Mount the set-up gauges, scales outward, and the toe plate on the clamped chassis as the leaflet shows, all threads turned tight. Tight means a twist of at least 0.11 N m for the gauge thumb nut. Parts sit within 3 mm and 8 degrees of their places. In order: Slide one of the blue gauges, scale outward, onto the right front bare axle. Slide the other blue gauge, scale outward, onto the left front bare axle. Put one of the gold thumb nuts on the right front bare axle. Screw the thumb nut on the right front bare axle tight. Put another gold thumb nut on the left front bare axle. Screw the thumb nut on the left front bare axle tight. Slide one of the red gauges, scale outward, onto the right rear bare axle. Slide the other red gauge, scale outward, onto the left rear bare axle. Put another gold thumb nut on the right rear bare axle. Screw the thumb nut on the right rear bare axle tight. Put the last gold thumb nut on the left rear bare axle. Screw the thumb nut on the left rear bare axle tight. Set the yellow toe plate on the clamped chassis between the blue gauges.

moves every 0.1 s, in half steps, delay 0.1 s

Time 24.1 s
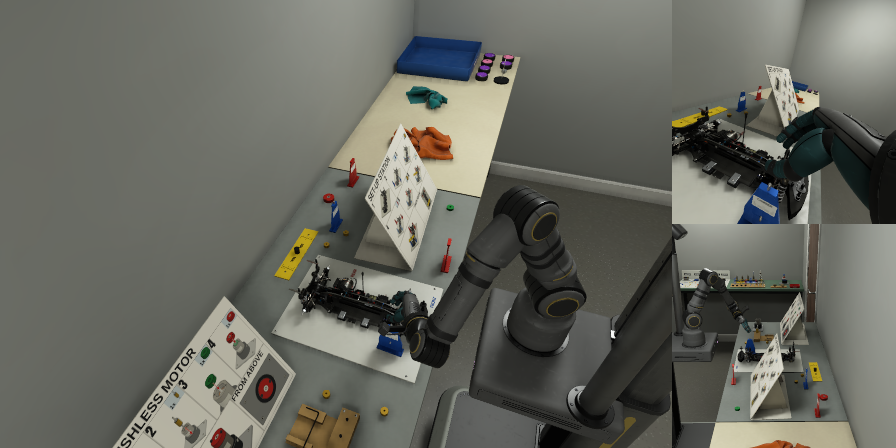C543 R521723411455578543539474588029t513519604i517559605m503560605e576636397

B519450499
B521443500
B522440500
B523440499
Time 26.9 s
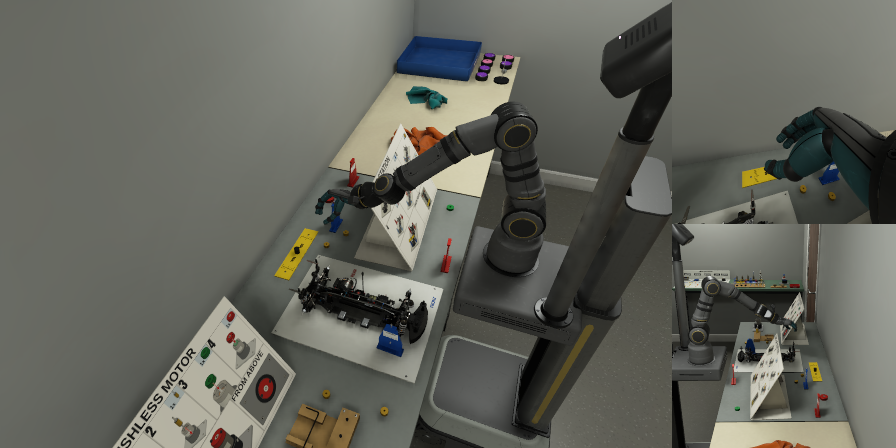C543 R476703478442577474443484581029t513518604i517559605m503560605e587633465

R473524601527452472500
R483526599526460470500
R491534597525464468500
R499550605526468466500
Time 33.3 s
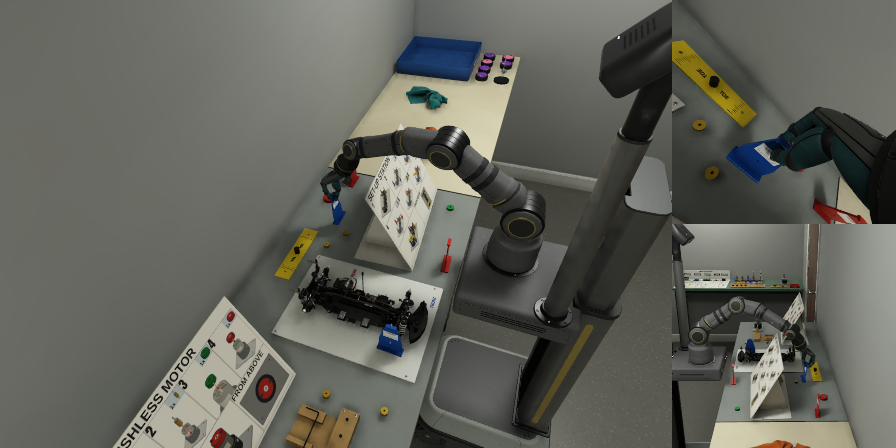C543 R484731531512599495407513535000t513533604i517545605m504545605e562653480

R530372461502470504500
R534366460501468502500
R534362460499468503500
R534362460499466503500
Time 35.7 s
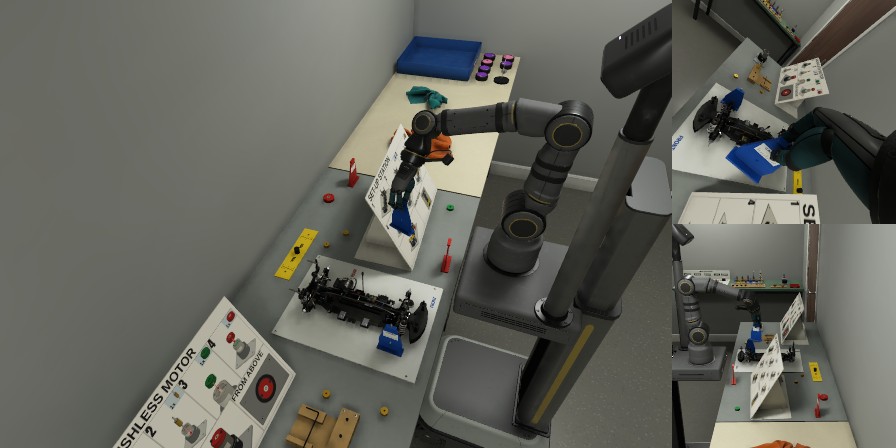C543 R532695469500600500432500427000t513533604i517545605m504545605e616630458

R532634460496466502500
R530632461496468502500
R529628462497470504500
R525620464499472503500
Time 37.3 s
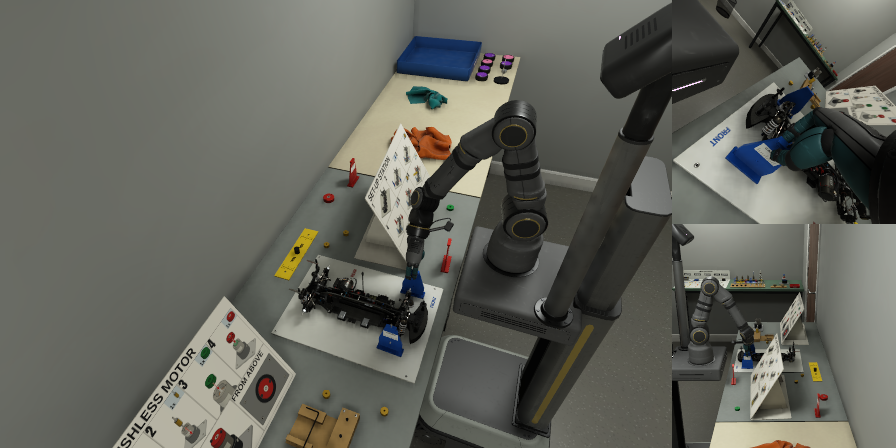C543 R540743452498600497460496408000t513533604i517545605m504545605e590632464

R495506498
hold
Rm501496498
hold
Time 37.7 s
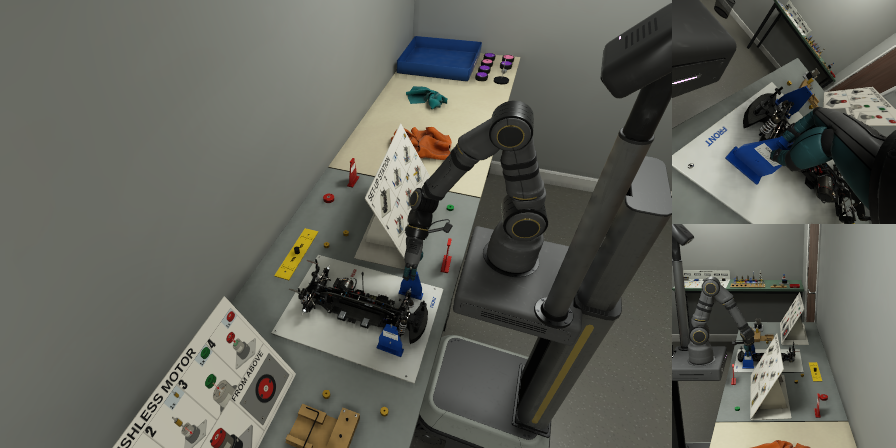C543 R539743452497600496460495408000t513533604i517544605m503545605e589632464

hold
R498500501496500502500
R497496499493500503500
R496498497493500503500
R497498495493498503500
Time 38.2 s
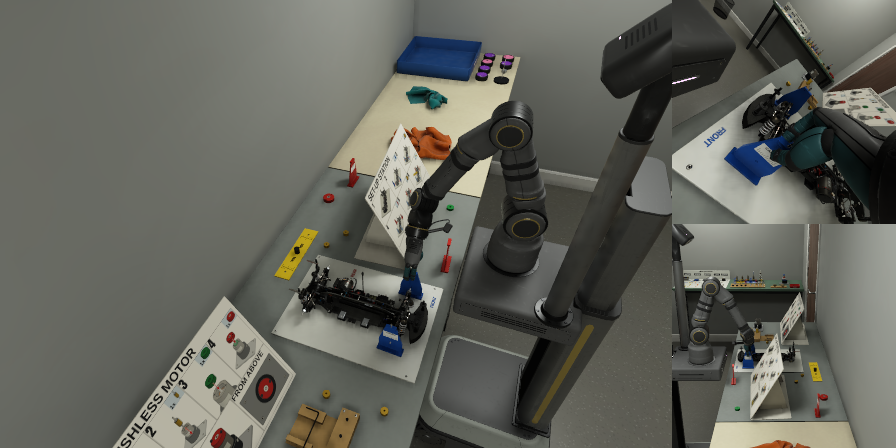C543 R539743452496600495460493409000t513533604i517544605m504545605e588633464

R497498495495498503500
R497498495492500502500
R497498495490500502500
R497498495486500504500
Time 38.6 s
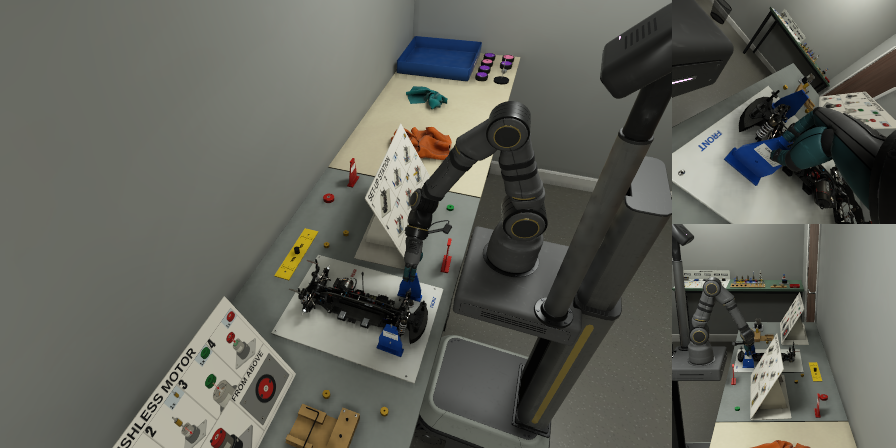C543 R538743450494599490461489409000t513533604i517544605m504545605e587633465

R496498495487500506500t501515494m500494497
R495498494489500505500
R497498495493500503500
R497498495
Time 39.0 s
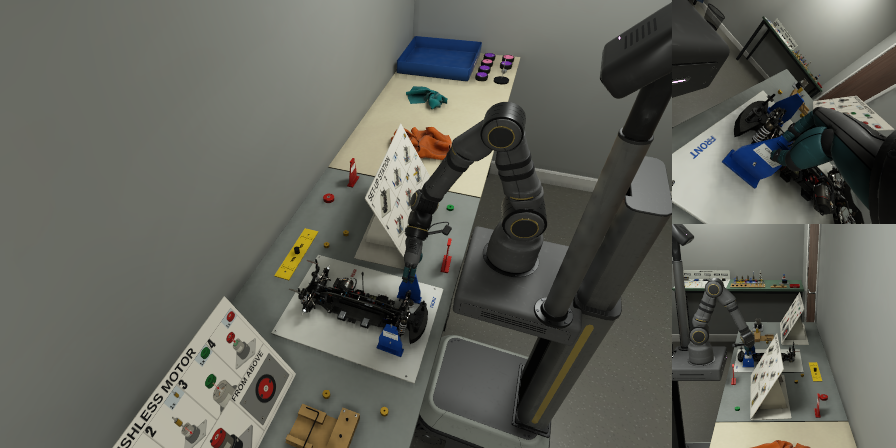C543 R537743449492598483461481410000t513533604i517545605m503545605e585634466

hold
hold
hold
Rt501511496i500491496m500496498
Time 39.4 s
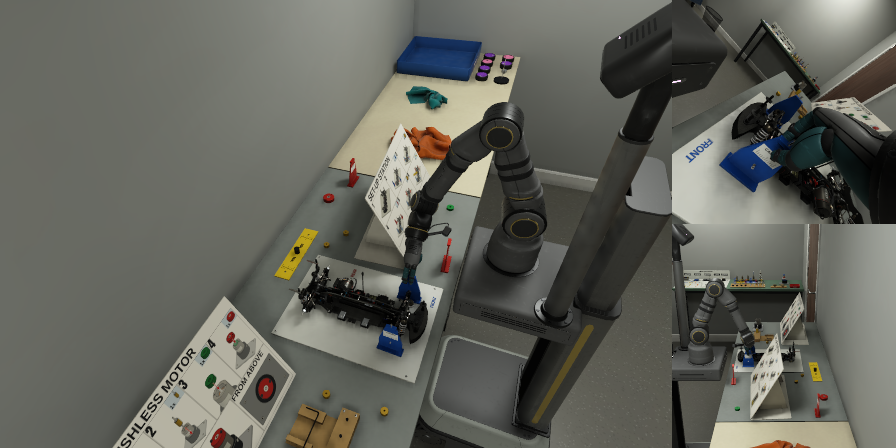C543 R537743448491598482461480410000t513533604i517545605m503545605e584634466

Rt500504499i500497499m500499500
Rt500499500i500501500m500501500
Rt500499500i499501500m500501500
Rt500499500i499502500m500502500
Rt500498500i500502500m500503500
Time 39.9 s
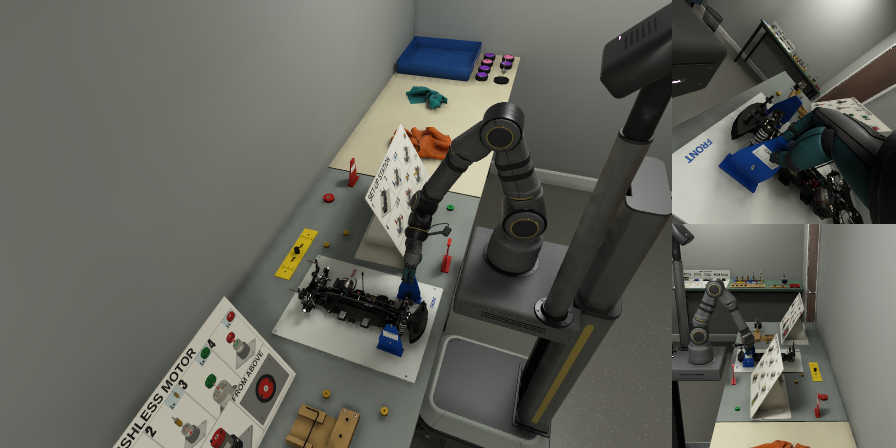C543 R537742448491598482461480410003t512531604i517546606m503547605e584634466

Rt500495500i500507500m500506500
Rt500489500i500512500m500511500
Rt500490500i500511500
Rm501507500
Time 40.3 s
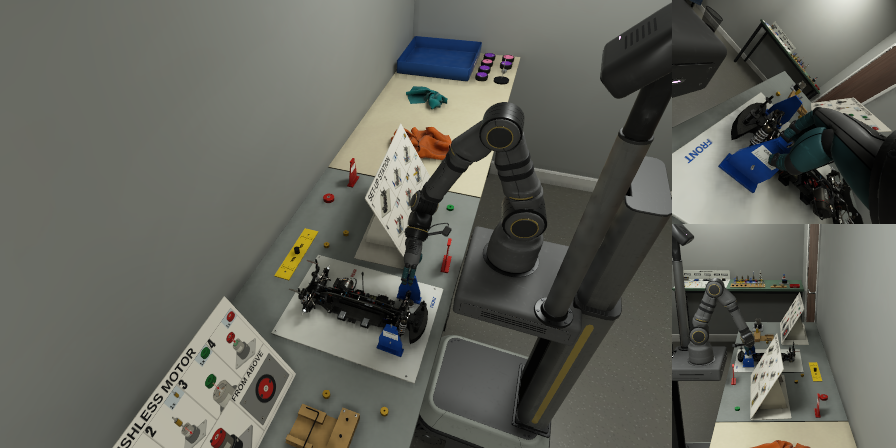C543 R537742448491598482461480410015t512526605i517553605m503553605e584634466

Ri501503500m501503500
hold
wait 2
R501498502
R501492502
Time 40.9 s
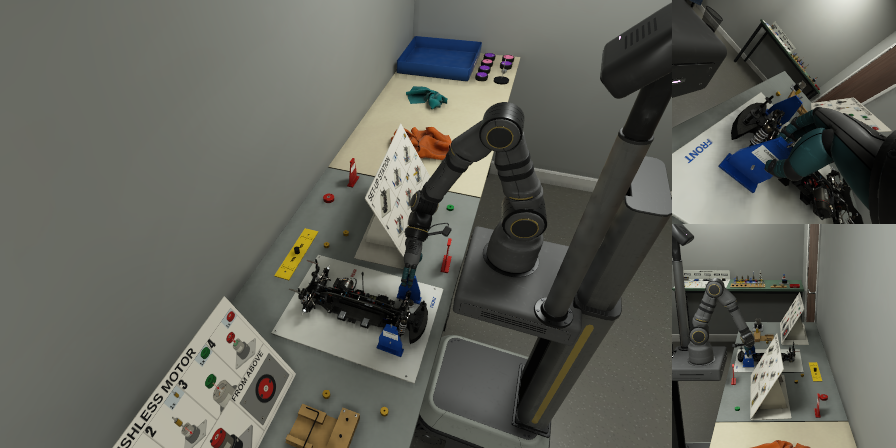C543 R537742448491598482461480410028t512519604i518560605m504560605e584634466

R501484502
R500472504
R500460504
R501450506
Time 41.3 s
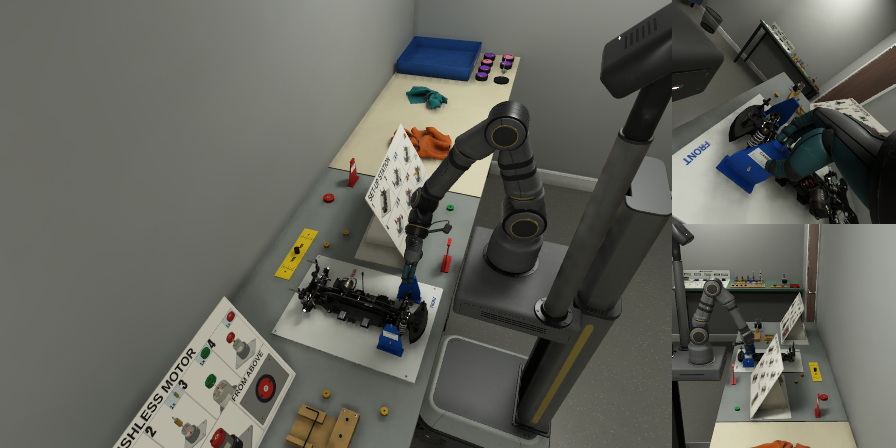C543 R537738449491598482461480410028t512519604i518560605m504560605e589633465

R503450505
R502460504
R501472502
R499484503
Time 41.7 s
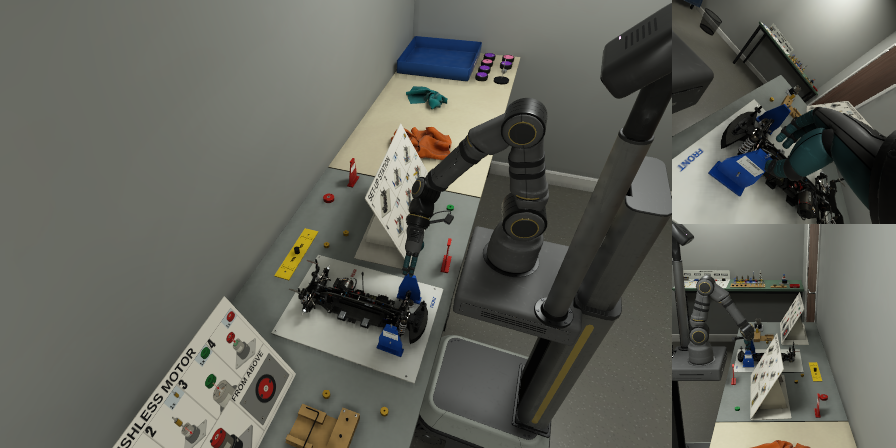C543 R538731449491598482461480410028t512519604i518560605m504560605e596631463

hold
hold
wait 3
Rt501499500i500501500m500499500
Rt500493501i499509501m500493497
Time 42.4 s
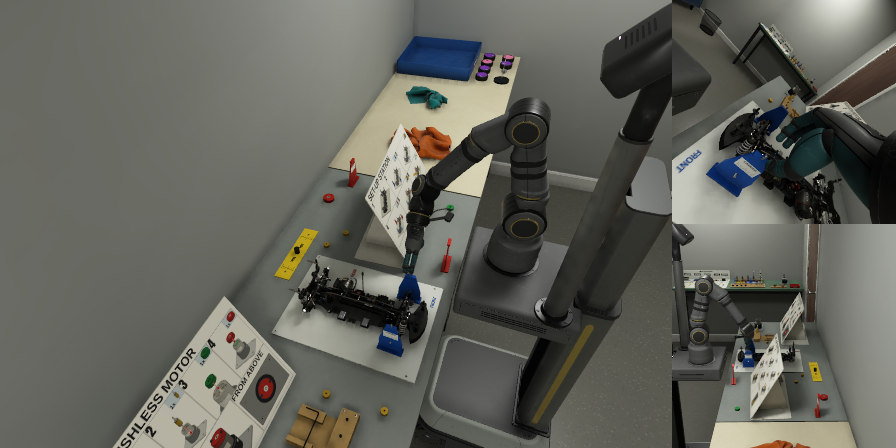C543 R538730449491598482461480410028t512519604i518560605m504560605e597630463

Rt500483501i497519501m501480481
Rt500475500i496524499m501480468
Rt501477498i496520497m501488467
Rm501497479
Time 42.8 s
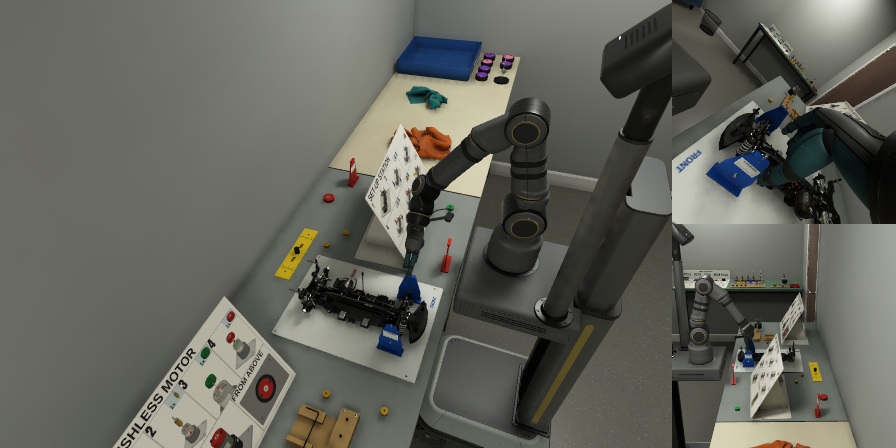C543 R538730449491598482461480410049t512499605i515582606m504539579e597630463

Rm501498491
Rm500499495
hold
R502496495503502496500t500510501i500495501
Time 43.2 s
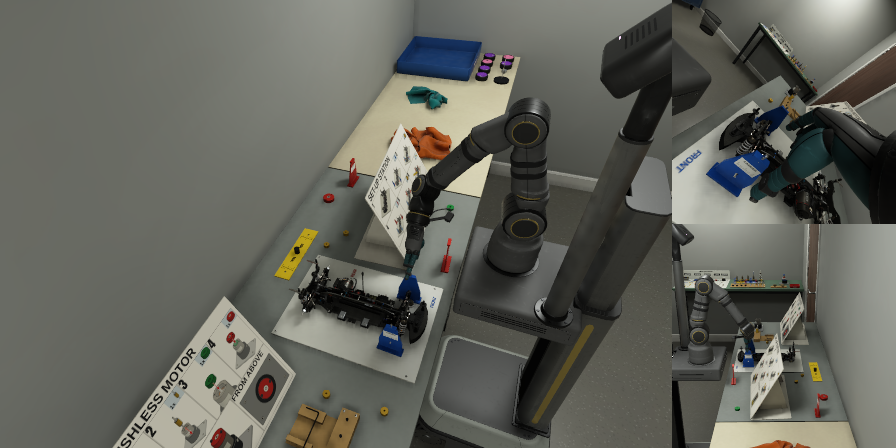C543 R538730449491598482461480410061t513489603i513589604m505537564e597630463

R507490481507504488500t500515501i500489501m500500499
R516480455515508475500t500515501i500489501
R528470427523512460500t500512500i500488500
R534462404531516452500t500513500i500487500
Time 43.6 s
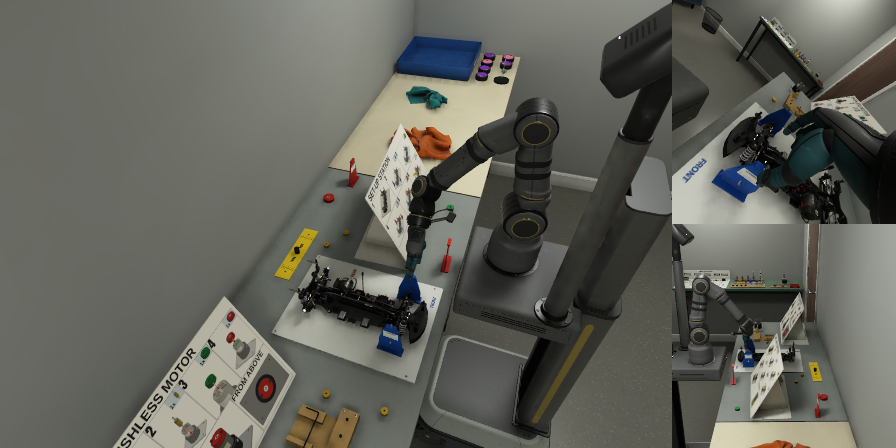C543 R540728444500599488457489410041t513504605i513578605m505537563e600630462

R536462390536522450500t500506500i500487500
R535478377537526456500t500504500i500495500
R532504367537532465500i500495500
R522528364527538478500t500502500
